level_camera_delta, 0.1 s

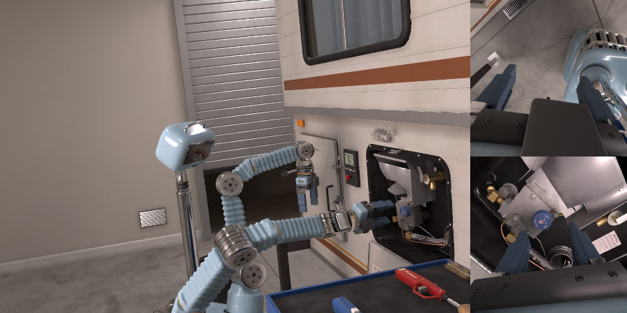R 445 449 1472, 95 0 30, 13 -90 -42, 58. L 237 483 1790, 0 100 0, -55 0 -84, 94. Camera 1320, -2 14 99, 99 11 0

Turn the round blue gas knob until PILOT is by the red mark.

R522508512500502500492 L500500500500500500500
